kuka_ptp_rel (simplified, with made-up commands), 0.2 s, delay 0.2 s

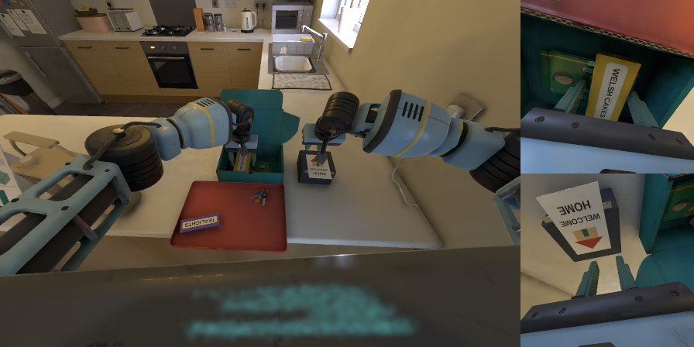R joints 92 43 -86 104 -122 79 -110, 547 -213 136, 49 -5 -87, 10 99 0, 30. L joints 93 0 -100 43 -88 79 -142, 580 35 40, 1 1 -100, 11 99 1, 71. Torso joints 513. Base. Head -3 49. Camera 96 -4 525, 66 -4 -75, -6 -100 0

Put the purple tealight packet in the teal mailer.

R: PTP_REL {A1 0.02, A2 -0.10, A3 0.00, A4 -0.11, A5 0.01, A6 0.02, A7 -0.03}
L: PTP_REL {A1 3.01, A2 2.84, A3 0.98, A4 5.65, A5 0.89, A6 2.26, A7 6.38}
